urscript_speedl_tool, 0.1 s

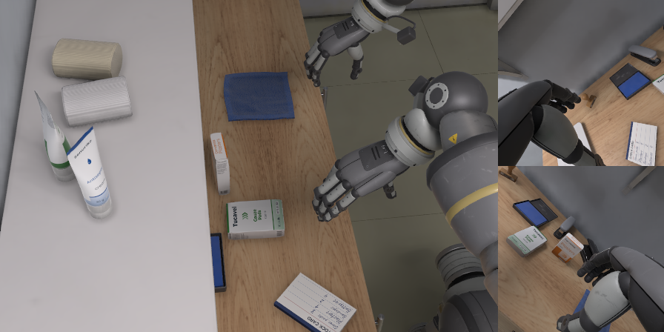R 139 853 913, 0 100 0, -98 0 -18, 56, tips 13 5 105, 18 74 106, 3 74 105, -10 73 102, -23 77 91. L 131 754 569, 0 100 0, 99 0 16, 81, tips 13 10 103, 18 -89 104, 3 -90 105, -11 -90 102, -24 -88 86. Camera 1891, -1 77 64, 100 2 0

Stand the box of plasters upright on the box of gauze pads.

speedl(in_tool([0.015, 0.169, 0.054, 0.03, -0.02, -0.11]), a=5) # right
rq_move(84) # right
set_thumb([0.000, 0.033, 0.001]) # right
set_index([0.000, -0.026, 0.000]) # right
set_middle([0.000, -0.024, 0.000]) # right
set_ring([0.000, -0.025, 0.000]) # right
set_little([0.000, 0.000, 0.000]) # right
speedl(in_tool([0.000, 0.000, 0.000, 0.00, 0.00, 0.00]), a=5) # left
rq_move(0) # left
set_thumb([0.000, 0.000, 0.000]) # left
set_index([0.000, 0.000, 0.000]) # left
set_middle([0.000, 0.000, 0.000]) # left
set_ring([0.000, 0.000, 0.000]) # left
set_little([0.000, 0.000, 0.000]) # left
